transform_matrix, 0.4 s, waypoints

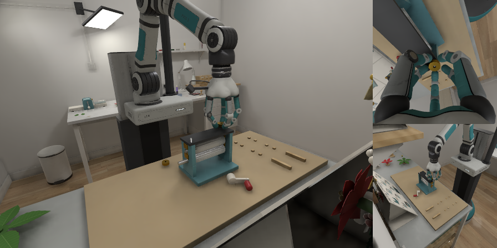R 550 82 162, 0 0 -100, -6 100 0, 32, tips 0 -24 146, 23 -7 147, 14 19 147, -14 20 146, -23 -7 147. Base. Camera 1000 -302 373, -82 46 -34, 50 86 -6
matrix: -0.998 -0.065 -0.001 0.550 -0.065 0.998 0.004 0.082 0.001 0.004 -1.000 0.162; gripper: 0.032; thumb: 0.000 -0.024 0.146; index: 0.023 -0.007 0.147; middle: 0.014 0.019 0.147; ring: -0.014 0.020 0.146; little: -0.023 -0.007 0.147
base: 0.000 0.000 0.000

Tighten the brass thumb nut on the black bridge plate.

matrix: -0.618 -0.786 0.000 0.550 -0.786 0.618 0.001 0.082 -0.001 0.001 -1.000 0.163; index: 0.022 -0.007 0.147; middle: 0.014 0.019 0.146; ring: -0.013 0.019 0.146; little: -0.022 -0.007 0.146
base: 0.000 0.000 -0.001
